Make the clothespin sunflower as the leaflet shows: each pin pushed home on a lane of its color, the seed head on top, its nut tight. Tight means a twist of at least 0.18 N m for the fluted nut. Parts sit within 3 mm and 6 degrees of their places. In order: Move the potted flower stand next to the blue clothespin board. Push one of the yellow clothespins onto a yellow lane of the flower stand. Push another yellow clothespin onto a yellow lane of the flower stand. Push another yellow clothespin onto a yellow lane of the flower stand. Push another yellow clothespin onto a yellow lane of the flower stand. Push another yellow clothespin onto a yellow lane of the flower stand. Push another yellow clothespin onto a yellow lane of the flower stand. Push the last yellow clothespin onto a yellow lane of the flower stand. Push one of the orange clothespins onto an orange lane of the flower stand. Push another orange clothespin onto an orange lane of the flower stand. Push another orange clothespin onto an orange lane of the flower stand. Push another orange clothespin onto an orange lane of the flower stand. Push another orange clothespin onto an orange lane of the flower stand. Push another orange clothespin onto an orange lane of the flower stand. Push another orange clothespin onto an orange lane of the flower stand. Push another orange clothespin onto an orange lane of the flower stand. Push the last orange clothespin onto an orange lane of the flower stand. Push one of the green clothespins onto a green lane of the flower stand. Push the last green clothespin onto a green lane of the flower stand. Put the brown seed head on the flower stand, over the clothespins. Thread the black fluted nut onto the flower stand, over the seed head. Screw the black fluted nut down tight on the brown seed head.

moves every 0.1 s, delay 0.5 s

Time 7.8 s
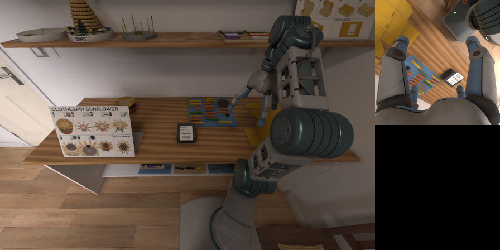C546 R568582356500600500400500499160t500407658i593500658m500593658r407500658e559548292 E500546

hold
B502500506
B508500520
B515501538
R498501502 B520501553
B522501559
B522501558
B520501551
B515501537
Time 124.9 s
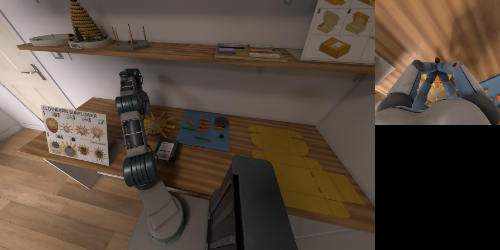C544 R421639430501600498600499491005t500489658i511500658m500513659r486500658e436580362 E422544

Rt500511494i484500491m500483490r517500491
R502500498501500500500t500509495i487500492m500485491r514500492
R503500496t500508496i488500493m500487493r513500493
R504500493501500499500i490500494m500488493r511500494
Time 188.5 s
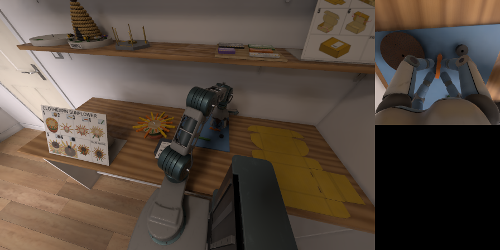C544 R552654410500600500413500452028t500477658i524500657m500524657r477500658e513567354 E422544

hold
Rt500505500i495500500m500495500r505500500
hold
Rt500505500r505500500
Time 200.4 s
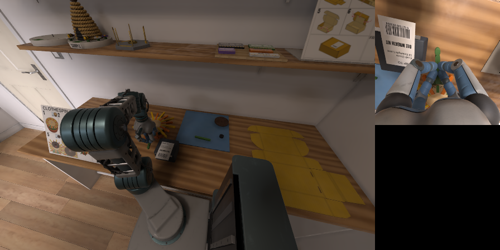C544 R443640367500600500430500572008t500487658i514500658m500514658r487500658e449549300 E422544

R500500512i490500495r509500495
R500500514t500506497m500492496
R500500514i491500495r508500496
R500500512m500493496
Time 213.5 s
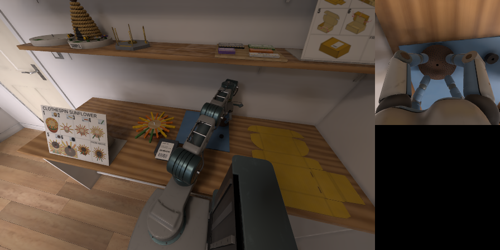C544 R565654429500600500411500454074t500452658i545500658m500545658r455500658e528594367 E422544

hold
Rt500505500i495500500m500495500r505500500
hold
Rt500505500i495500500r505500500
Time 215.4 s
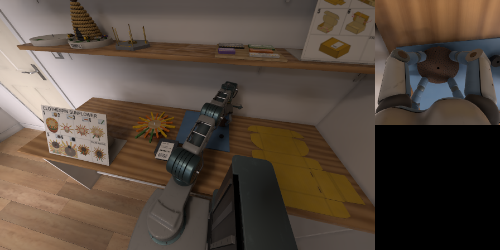C544 R565657429500600500411500454081t500452657i550500658m500552657r451500658e528594367 E422544

R461480492e464451489
R446484489e453450486
R439486487500499500500t500511498i482500496m500487498r518500496
R437487486500495500500t500508499i489500498m500491498r511500497
R438488486499490500500t500499502i503500503m500500502r498500503
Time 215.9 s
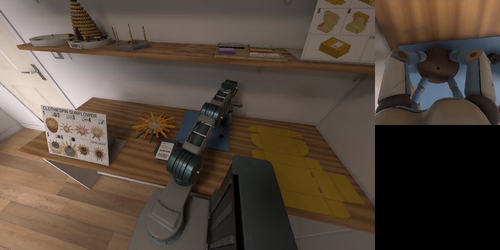C544 R564653429500600500411500454081t500452657i550500658m500552657r451500658e527593367 E422544

R460493491499492500500t500499503i503500504m500501503r497500504
Rt500499503i503500504m500501503r497500504
Rt500502501i498500501m500498501r502500501
R501500500499500501500t500505500i496500500m500496500r504500500
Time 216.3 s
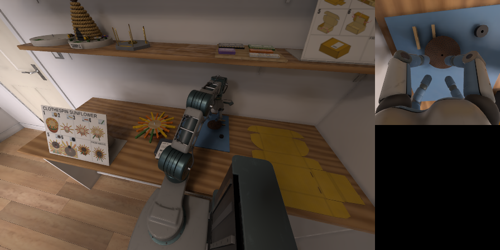C544 R543646425500600501412500453057t500463655i534500654m500540655r467500654e510572361 E422544

Rt500505500i495500500m500495500r505500500
R500500500t500505500i495500500m500495500r504500500
R500500500t500505500i495500500m500495500r504500500
Rt500505500i495500500m500495500r505500500
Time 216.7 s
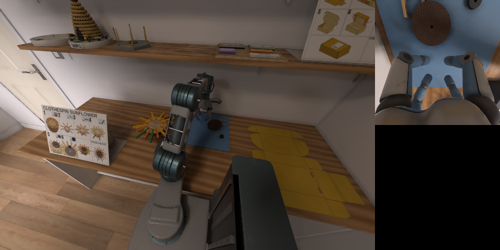C544 R526643422501600501416501445055t500464657i534500657m500538657r467500657e498564356 E422544

Rt500505500i495500500m500495500
Rt500505500i495500500m500495500r505500500
Rt500505500i495500500m500495500r505500500
Rt500505500i495500500m500495500r505500500
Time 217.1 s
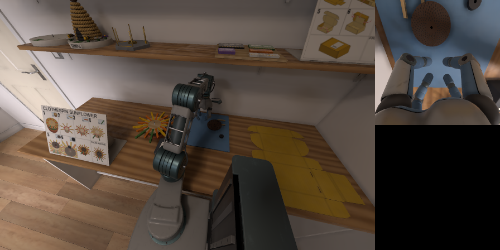C544 R526643422500600500416500445044t500470658i529500657m500533657r472500657e498564356 E422544

Rt500505500i495500500m500495500r505500500
Rt500505500i495500500m500495500r505500500
Rt500505500i495500500m500495500r505500500
Rt500505500i495500500m500495500r505500500
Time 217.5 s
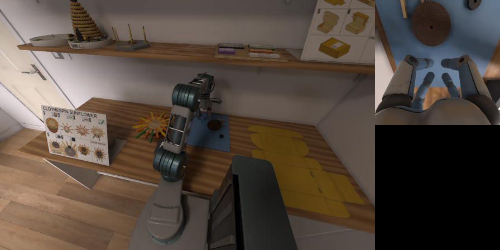C544 R526643422500600500416500445033t500476658i524500657m500528657r476500657e498564356 E422544

Rt500505500i495500500m500495500r505500500
Rt500505500i495500500m500495500r505500500
Rt500505500i495500500m500495500r505500500
Rt500506500i495500500m500495500r505500500
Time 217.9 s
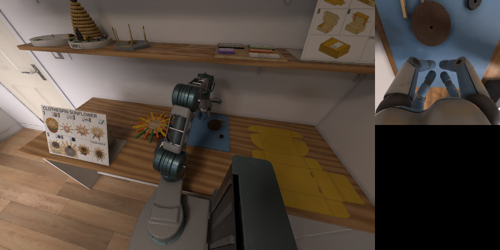C544 R526643422500600500416500445021t500482658i518500658m500522657r482500657e498564356 E422544

R501500500t500496499i506500499m500502500r494500499
R508501500t500491499i509500499m500506500r491500499
R517502499
R531505499500501500500
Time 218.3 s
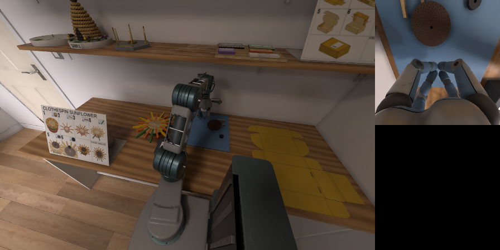C544 R526643422500600500416500445010t500488658i513500658m500517657r488500658e498564356 E422544

R542508500500503500500m500502500
R545511500500504500500
R539512499500503500500
R525514499500502499500
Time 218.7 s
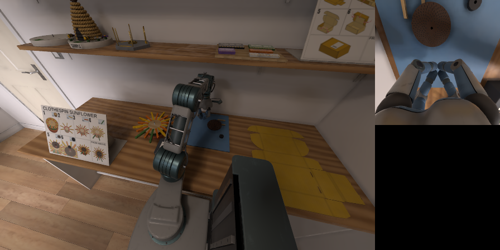C544 R527643422500600500417500445011t500486658i515500658m500516658r485500658e499565356 E422544

R512515500
R503510501
R500503500501501500500
hold
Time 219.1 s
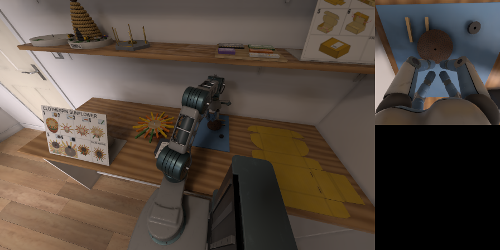C544 R543646421499600500415499448021t500480658i520500658m500520658r480500657e509570359 E422544

hold
R499501500501500497500t500494500i505500500m500505500r495500500
R498501499501500495500t500483500i517500500m500517500r483500500
R496501499502500494500t500474500i528500500m500529500r472500500
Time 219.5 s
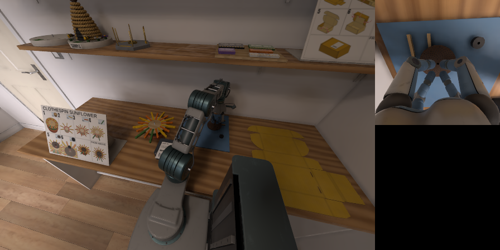C544 R550652421500600499414500449021t500480658i520500658m500520658r480500657e514574361 E422544

R497501499502500493500t500470500i533500500m500534500r466500500
R497501499501500494500t500477500
R497500499501500495500t500486499
R498501499
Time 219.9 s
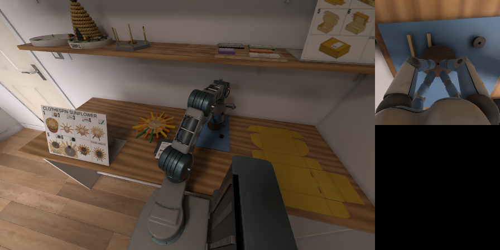C544 R550652421501600501413502450023t500479658i521500658m500521658r479500657e513572360 E422544

Rr498500500
hold
R499500500i501500500
hold
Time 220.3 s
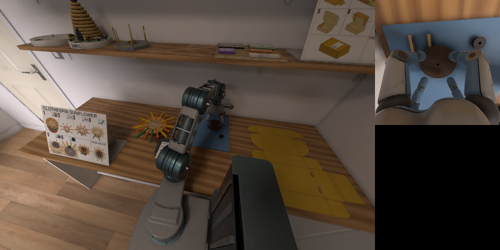C544 R549652421510599503414510450087t500447658i552500658m500553658r447500658e507569359 E422544

hold
R501502500
R502504501
R502507501
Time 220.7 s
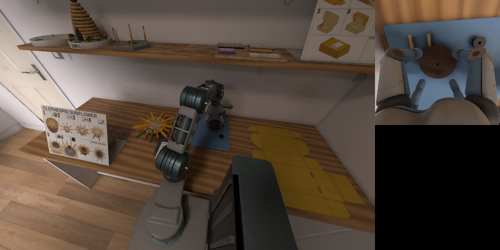C544 R549653421512599504414513450098t500441657i558500658m500558658r442500658e506568358 E422544

R501510500
R501512499
R500511500
R500506500
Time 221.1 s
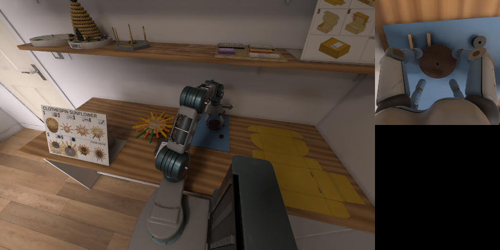C544 R549653421512599504414513450098t500441657i558500658m500558658r441500658e506568359 E422544

hold
R500500500
hold
Rt500505500i495500500r505500500
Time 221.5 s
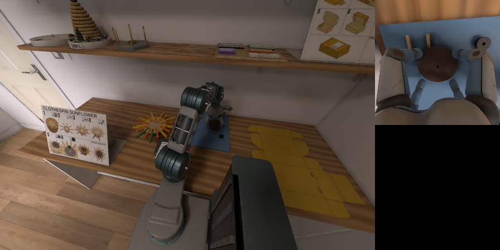C544 R549657421512599504414513450098t500441657i558500658m500558658r441500658e507570360 E422544

Rr500500499
Rt500505500i500500499r500500499
Rt500505500i502500500r499500500
Rt500505500
Rt500505500
Rt500505500
